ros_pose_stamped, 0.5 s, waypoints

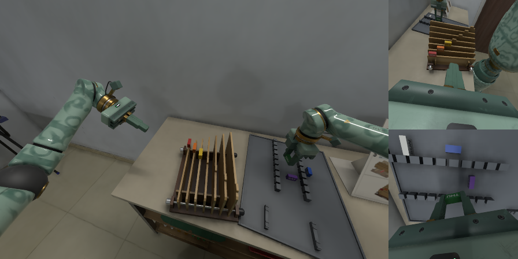R 510 -395 854, 0 -2 -100, -100 7 0, 33. L 528 174 1009, -27 -82 -50, -95 31 1, 0. Base. Head 0 42. Camera 174 0 1321, 74 0 -67, 0 -100 0
right_pose: {position: {x: 0.5101, y: -0.3952, z: 0.8542}, orientation: {x: 0.681, y: -0.732, z: 0.006, w: 0.006}}
right_gripper: {position: 0.0335}
left_pose: {position: {x: 0.5277, y: 0.1741, z: 1.0092}, orientation: {x: 0.511, y: -0.699, z: 0.290, w: 0.408}}
left_gripper: {position: 0.0000}
base: {forward: 0.0000, left: 0.0000, turn_left: 0.000}
head: {pan: 0.001, tilt: 0.734}

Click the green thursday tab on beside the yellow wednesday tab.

right_pose: {position: {x: 0.4883, y: -0.2379, z: 0.9609}, orientation: {x: 0.671, y: -0.736, z: 0.033, w: 0.088}}
right_gripper: {position: 0.0234}
left_pose: {position: {x: 0.5276, y: 0.1747, z: 1.0091}, orientation: {x: 0.511, y: -0.699, z: 0.290, w: 0.408}}
base: {forward: 0.0000, left: -0.0001, turn_left: 0.000}
head: {pan: 0.002, tilt: 0.736}
